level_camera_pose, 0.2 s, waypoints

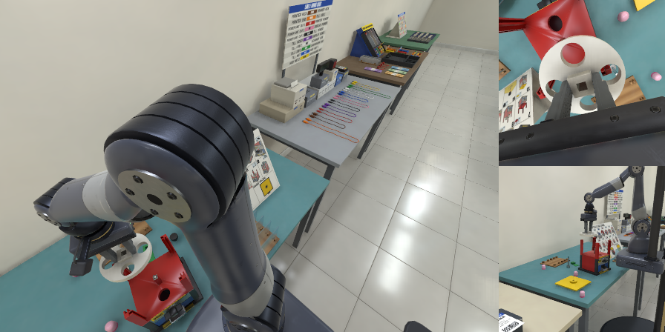R -323 521 216, 0 100 0, -86 0 -50, 31. Base. Camera 1560, 0 70 72, 100 0 0
R419630304500600500414500450031 B500500500

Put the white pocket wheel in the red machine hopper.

R432646298500600500419500441021
